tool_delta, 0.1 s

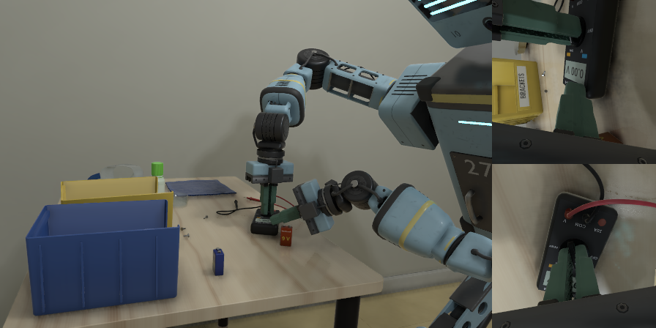R 66 280 926, -1 100 0, 93 1 38, 6. L 84 283 856, -81 46 36, 42 89 -19, 0. Camera 1047, 1 18 98, 100 -4 0

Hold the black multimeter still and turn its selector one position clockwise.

R500500500500500500516 L500505503498500500500
